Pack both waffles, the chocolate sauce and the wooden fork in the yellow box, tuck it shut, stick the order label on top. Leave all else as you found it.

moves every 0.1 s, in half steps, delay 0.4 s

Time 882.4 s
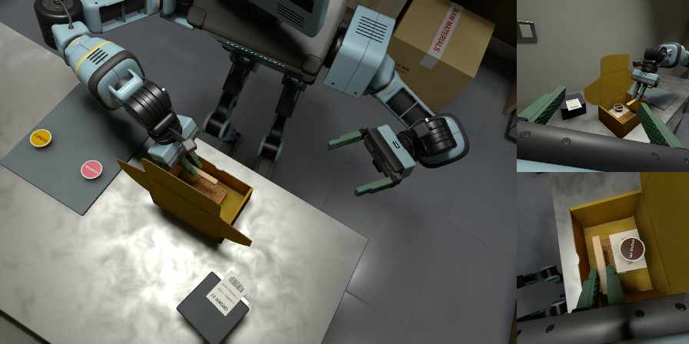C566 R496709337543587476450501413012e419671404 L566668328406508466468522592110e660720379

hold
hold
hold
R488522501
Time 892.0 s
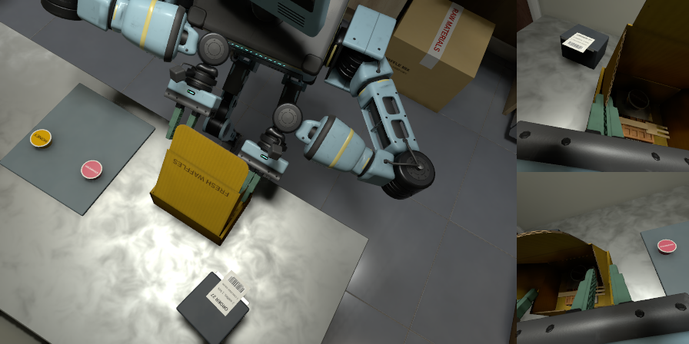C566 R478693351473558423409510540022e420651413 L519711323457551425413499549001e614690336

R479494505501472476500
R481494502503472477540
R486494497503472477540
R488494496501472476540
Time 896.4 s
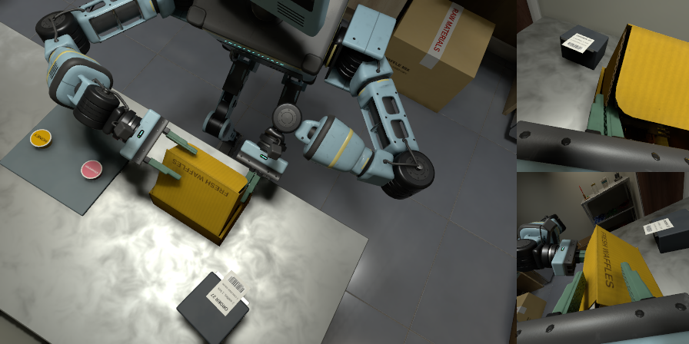C566 R487691334585533458451518415049e405697420 L519711323457550425413499549001e614690336

hold
L504500497500500500511
L506500496500500500515
R498502499502500501503
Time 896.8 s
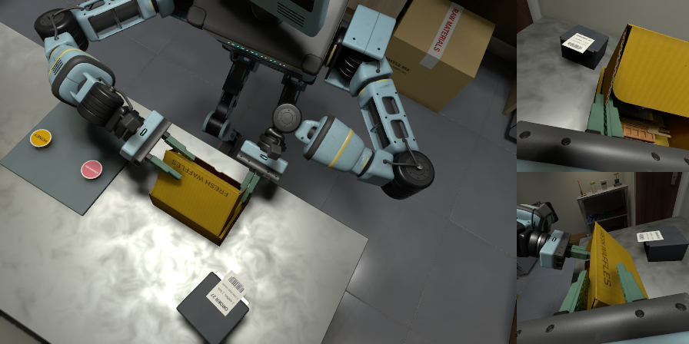C566 R487692334582534453450499413042e404696422 L519711323457551425413499549001e614690336

L504502505503500499500e502492501
L514504525513500493500e504482500
L525506544525500486500
L530500542531500484500
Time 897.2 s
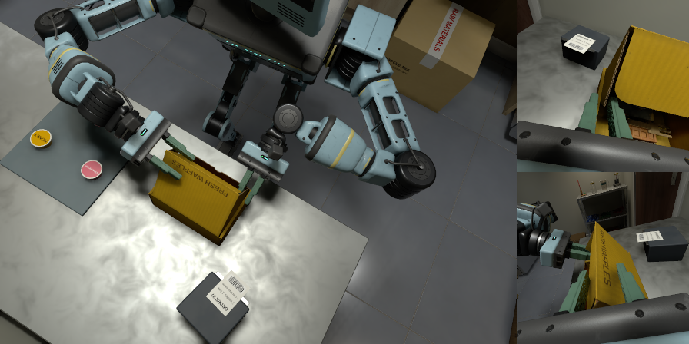C566 R487692334582534453450499413042e404696422 L519711323457551425413499549016e614690336

L536496527529500483500
L556490495522500487500
R500502500497500501500 L575486471518500491500
R504506505491500504497 L563486469516498499500
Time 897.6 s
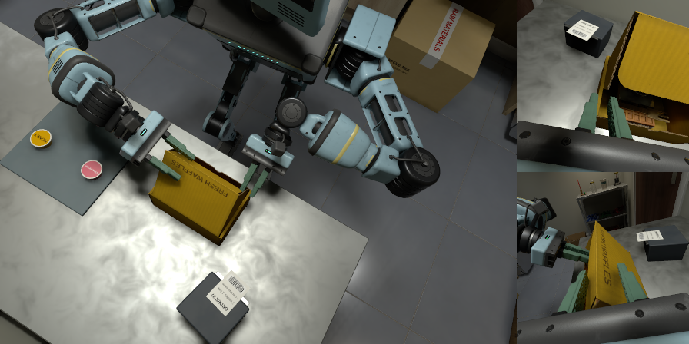C566 R486692334582534453450500413046e404696422 L524711330462565434413499549016e616686336

R507512508485500508509 L535488475514496507500
R506516510481500511500 L521488477513494509500e537496519
R505518512480500512500 L519488476515492510536
R508520515478500513500 L517490471520490514500
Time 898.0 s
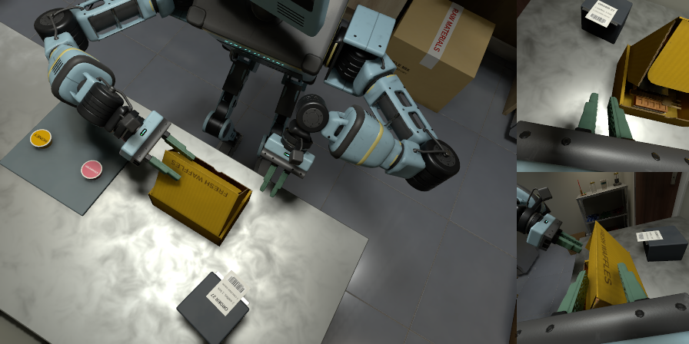C566 R487693334581534452450496413046e404697422 L537709327467576445413497548016e629684342

R509526518474500516500 L516492463524486519500
R509530518471500517500 L507494459526486520500
R508530515470500519500 L495500457526486520500
R506530514470500519500 L488504458526486520500
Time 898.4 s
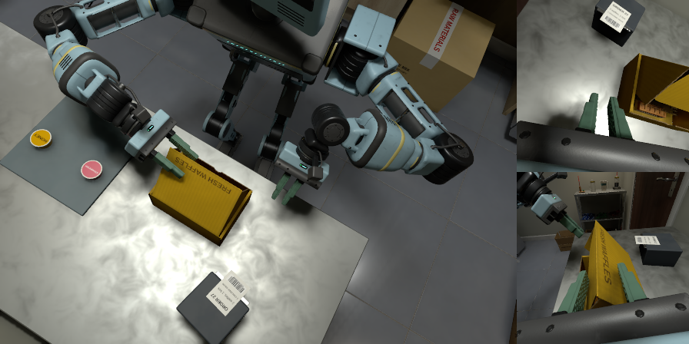C566 R488696336578533447451481415045e402697425 L541706322464579451411486543016e635683345

R507530513475500514497 L485504459526486520500
R505524512494500504509 L485504459526486520500
R506514510515500492500e500500500 L483504458526486520500
R505510507528500485500e499494497 L483504458526486520500
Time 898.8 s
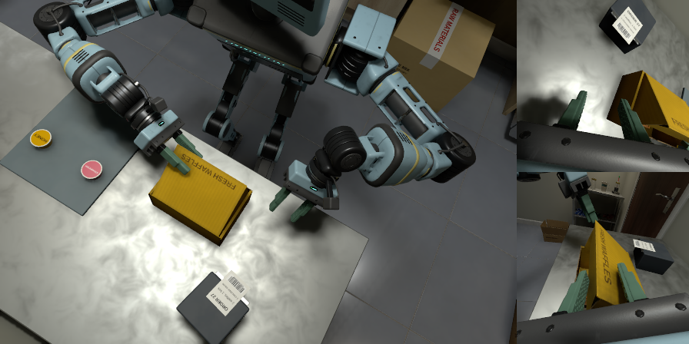C566 R490703340573530439456453424045e400700430 L541706312455582465411463527052e638686346

R504510506531500482500 L483504458526486520500
R504512506531500482500 L486504457526486520500e488510494
R503512504531500482500 L486504457526486520500e484508492
R501512503533500483500 L483502458526486520500e480510490
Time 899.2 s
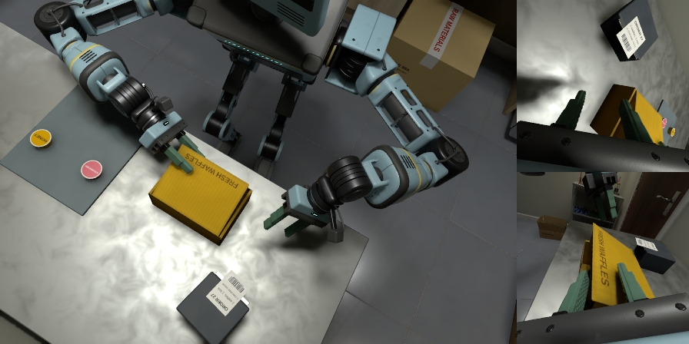C566 R491706342574531441454459421045e400701431 L538707303446581476416446508052e634689344

R502512501533500483500 L483504458525486522500
R500512500529500483500 L484504456526486520500
R501514498528500485500 L484502456526486520500
R499512497518500491500 L484502456526486520500
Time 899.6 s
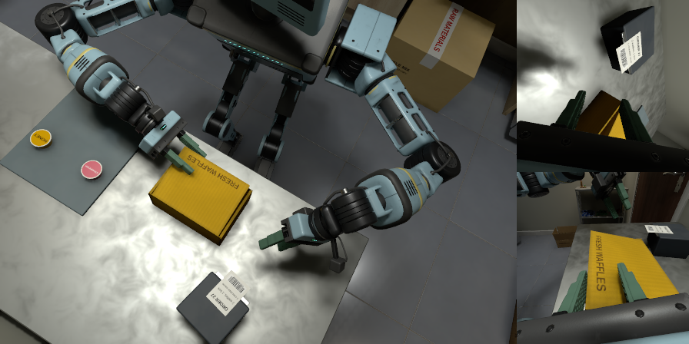C566 R492708343578533447451482415045e400702430 L535708295437577485424436489052e631691343

R500512500 L484502456526486520500
R500512500 L484502456526486520500
R500510500 L487502460524488519500
R500508500499500502500 L492502476514492512500
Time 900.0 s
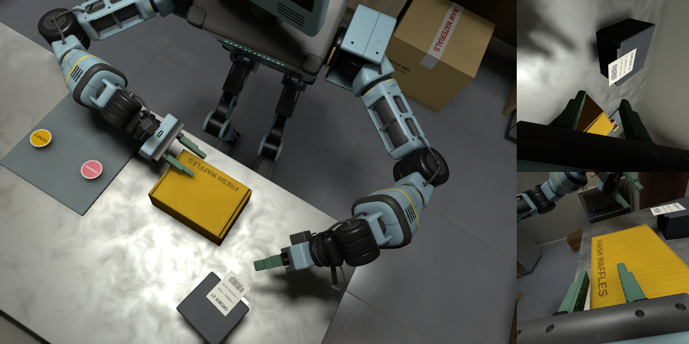C566 R492711343582534455450506414044e402704429 L531708285427568493437429468052e625694340

R497502501499500502500 L497502492
R488468501
R480434499
R485446499
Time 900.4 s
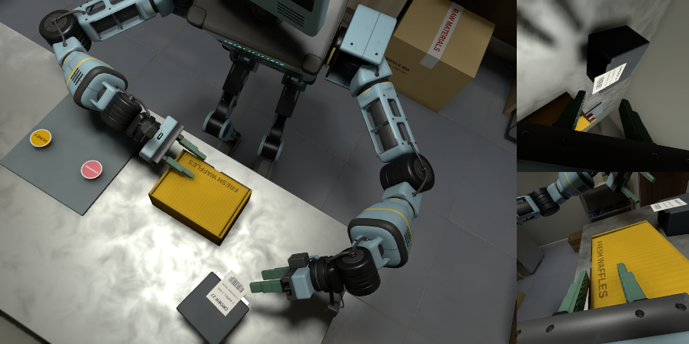C566 R492713343583534455450506414044e402705429 L528709276419558498451429449052e618696338

R496480500
hold
hold
L477518502
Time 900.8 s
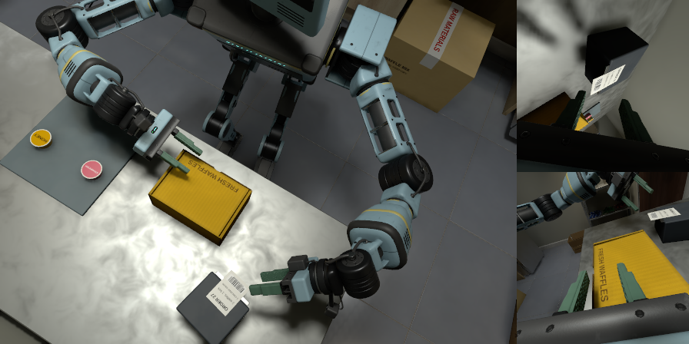C566 R489704343582534455450505414044e401702429 L528709276419558497451429449052e617697337

L456536502500502500500
L453538501
L465526498
L479516501
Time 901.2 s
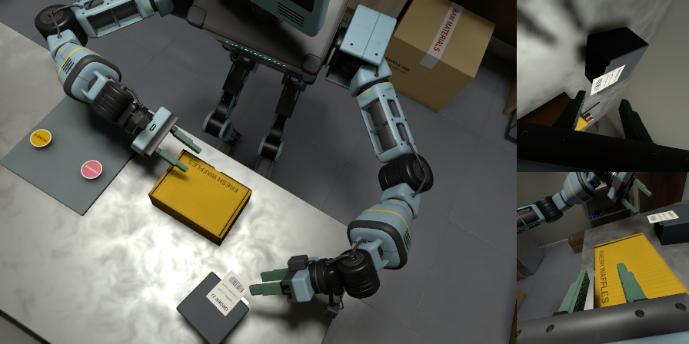C566 R489703343582534455450505413044e401701429 L527709276419558497451429449052e617697337

L490508502
L496502500
hold
hold
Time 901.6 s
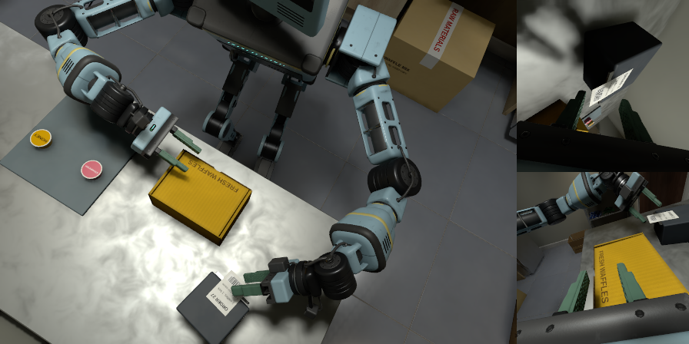C566 R489703343582534455450505413044e401701429 L518716276419558498451429449052e611700336

L501500498500500500460
L500500500500500500460
L500500500500500500460
L498500499500500500469
hold
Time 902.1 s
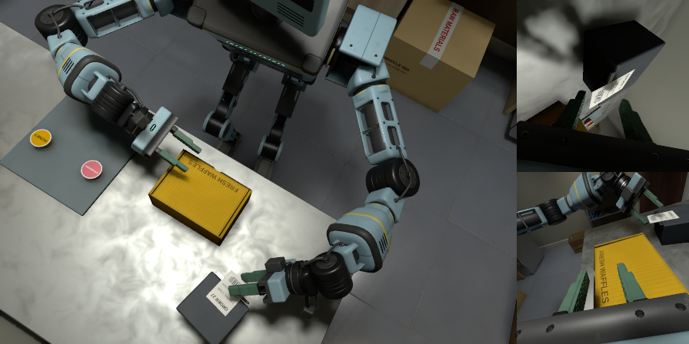C566 R489703343582534455450505413044e401701429 L517717276419558498451429449052e610700336

hold
hold
hold
R492500489504502506497 L497490501
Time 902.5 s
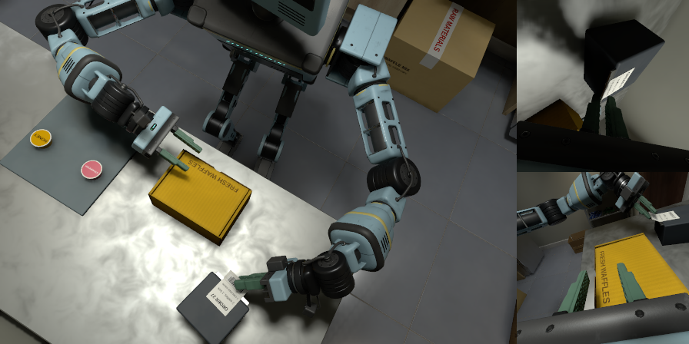C566 R490703344582534455450505413044e401701429 L518716277419558498451429449002e611700336

R488498480508506515500 L501468507
R488496480509506518497 L508444520
R490496484509504518500 L515434532
R488496483509506518497e508458479 L509436554498498504500
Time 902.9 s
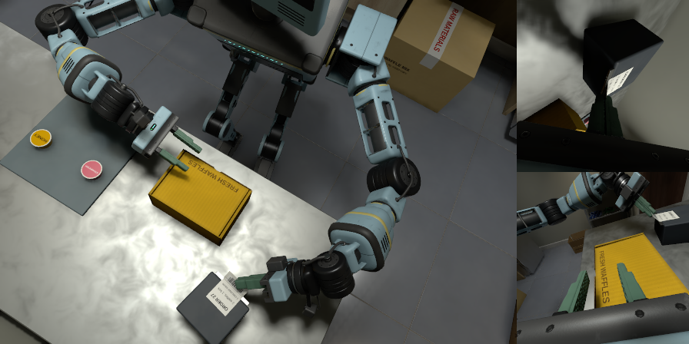C566 R489703343581536455449505414042e401700428 L518715277419558498451430449000e611699336

R487496482509506518500 L495446572495494504500
R487494482509506518497 L475472584494490504500
R488496483511506519500 L455496589493490505500
R487496482509506518497 L447508592491490509500
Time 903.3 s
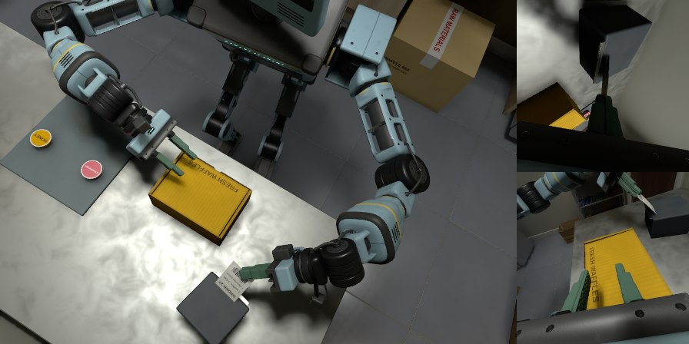C566 R487702339575548454446505416036e402694425 L520703282419558497451429449000e614696336

R487496482510506516500 L447510592491488509500
R488494483510504516497 L446508594492488507500
R487496482509504518500 L444506593492488507500
R486496484509506518497 L445508591490488506500e469506486
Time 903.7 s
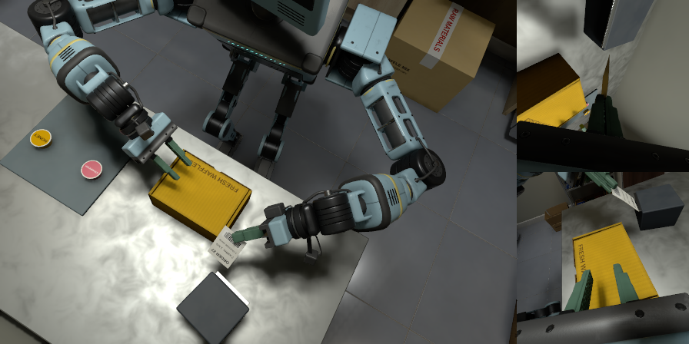C566 R484701335565561455442503419030e404686420 L513699300417554488458424450000e624694339

R488494485510506516500 L450510585492488507500e456512484
R491496491505504512497 L470504550
L490500515499498502500
R500500500500500500497
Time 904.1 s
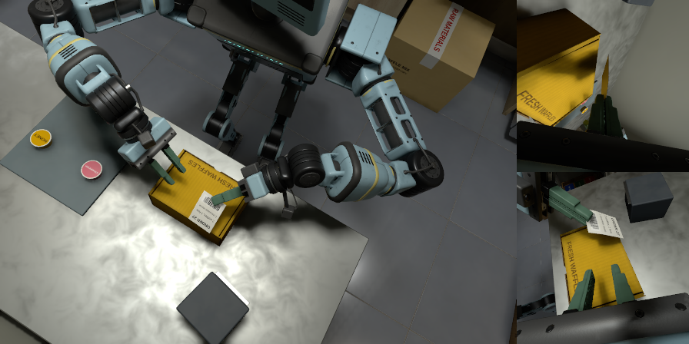C566 R481700331554573458438501422024e409679414 L500701324416547475468418453000e621695338

hold
R500500500500500500497
hold
R516506490500500500497 L504510500
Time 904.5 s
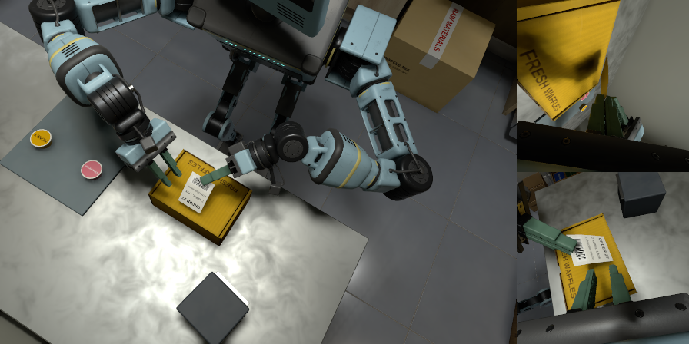C566 R480700330550577459437500423018e410676413 L496701330415545471472416453000e617697337

R546516476500498500500 L511526501
R555522472 L514536503
R540522478e524498474 L511534505
R525524486 L504530509
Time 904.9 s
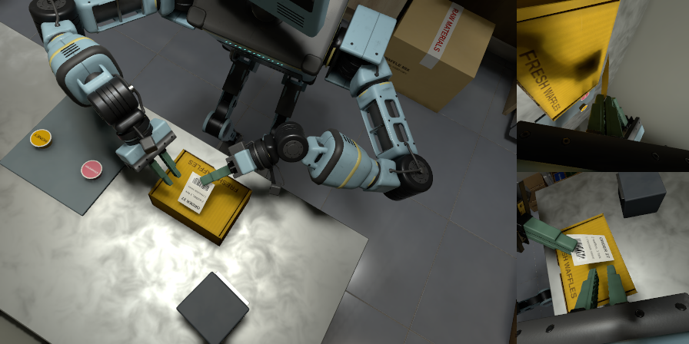C566 R480700329550577459437500423012e410676413 L496701330415545471472416453000e617697337

R516528490 L503524508
R510532494 L504520506
R506530496 L504514505
R503528499 L503508504
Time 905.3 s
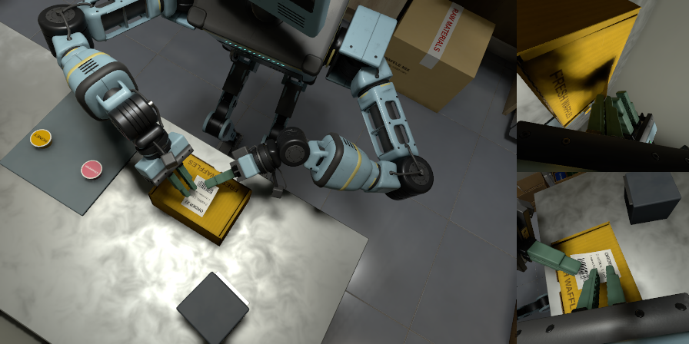C566 R490705324550577460437500422012e417677405 L498709331415545471472416453000e620702339

R500524500
R500516500
L500500500
hold
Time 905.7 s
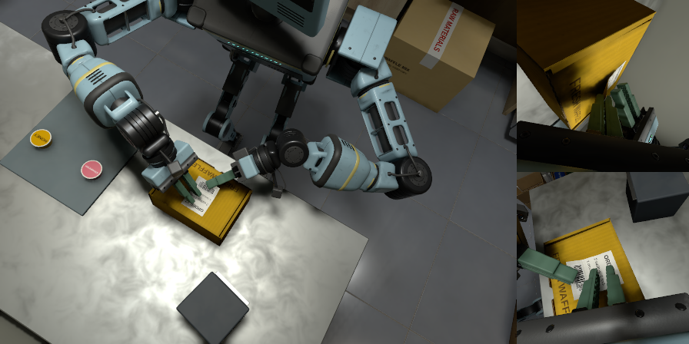C566 R492711323550577460437500422012e417679404 L499712332415545471472416453000e621704340

hold
hold
L497490496499500502512
L496486494499500502516
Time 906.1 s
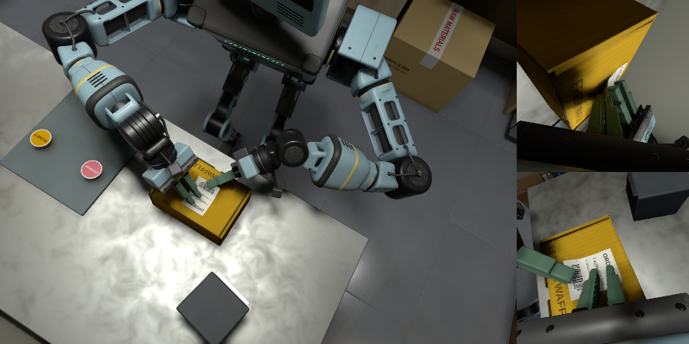C566 R492713323550576460437500422012e417681404 L499713333416545471472416453000e621704340

L497490496e499488497
L503496499
L520490506
L537480510
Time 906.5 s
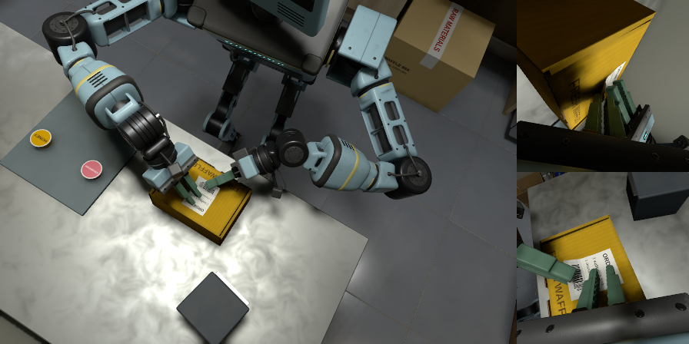C566 R492713323550576460437500422012e417681404 L499711332415544471472416453013e621704340

L552468508
R497506501 L560456501498502499540
R497496505 L565450491493508496540e568452530
R506484514 L569448479487512495540
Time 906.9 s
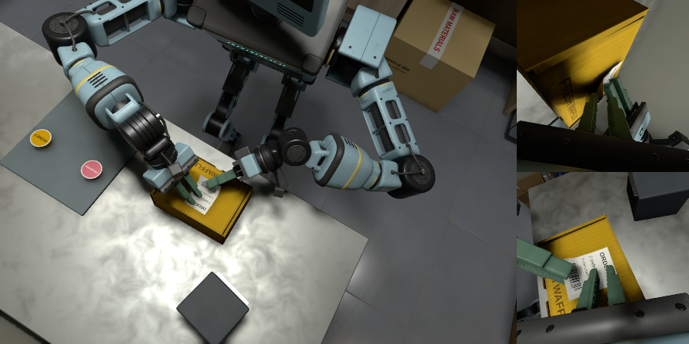C566 R492713323551576460438500422013e417681404 L501710332415544471472416453016e622702340

R519486532 L557460477481516493540
R527500545 L543474477476520490530
R517514533 L534482477474522489500
R505522512 L532482481473522491500
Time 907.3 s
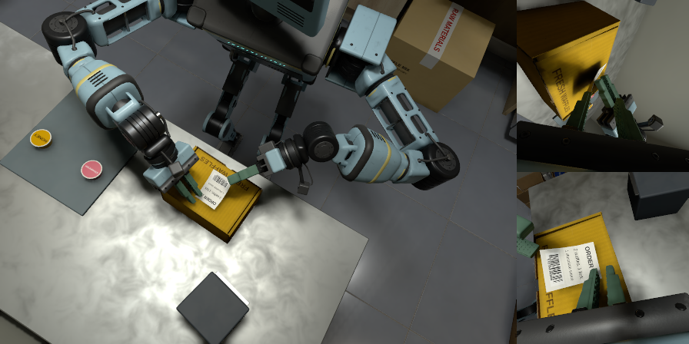C566 R493711325550577460437500422012e417680405 L516699331415545473468414460050e638693347

R502516501 L532484481473522491500
R500508500500500500500 L533484479473522491500
L531484480475522492500
L530486481478522491500
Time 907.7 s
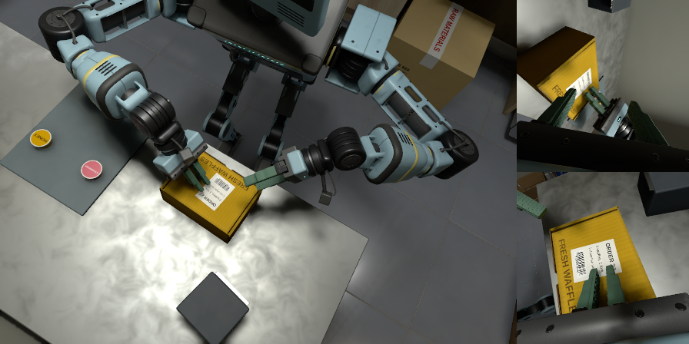C566 R496713331550577460437500422012e415680406 L524694327414546477458412479080e644690351

L519492489485514495500
hold
L498500499498500499500
hold
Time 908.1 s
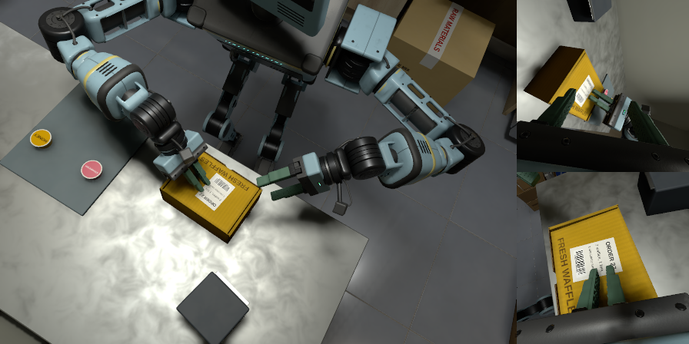C566 R496713331550576459437499422012e415680407 L531690322414547483451413504080e648689354

hold
L501502498
hold
R494490508502502501540
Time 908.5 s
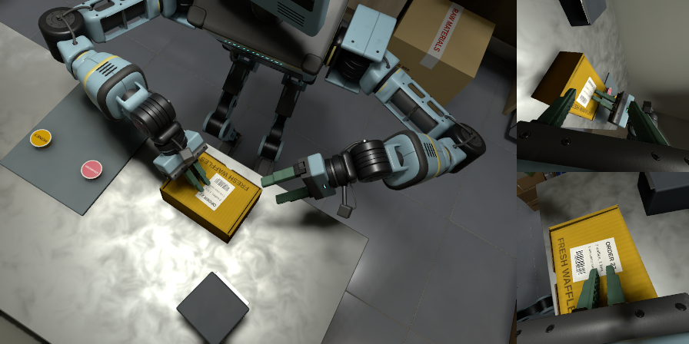C566 R496713331550576459437499422012e415680407 L532690321414548484450414510080e649689355

R479458523502508501540
R463436542498514499540
R451444560499520497540e453464566
R445454568499524497537
R445458568498524499500
R447458569498524499500
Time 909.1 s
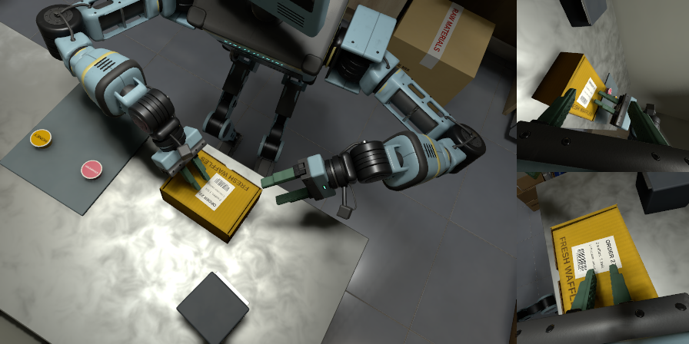C566 R494709333549577458435500424029e413678409 L532690321414548484450414510080e649689355

R446456571499526497500
R457466554498520499500
R480486526500508500500
hold
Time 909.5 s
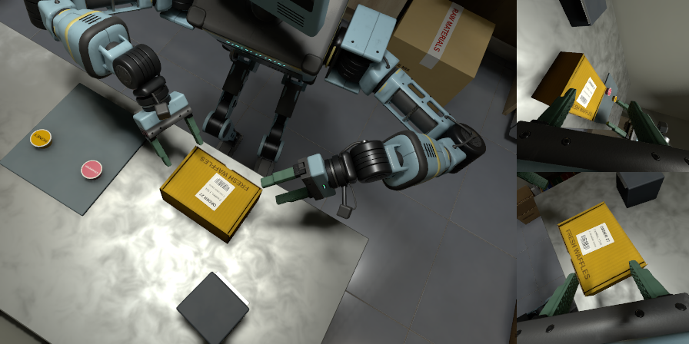C566 R482697350541575448422499438080e401671429 L532690321414548484450414510080e649689355

hold
hold
hold
hold
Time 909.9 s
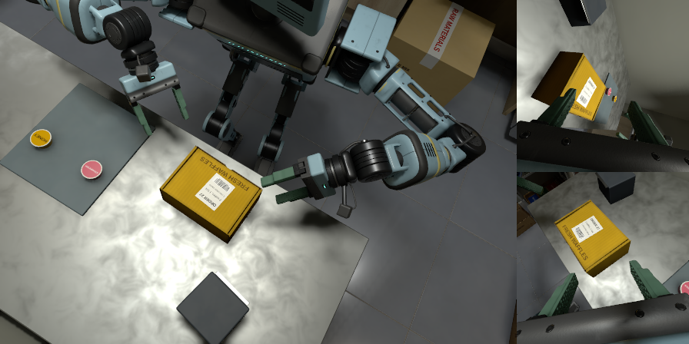C566 R475692359535574443415500447080e398670438 L532690322414548484450414510080e649689355

L500500500
hold
hold
hold
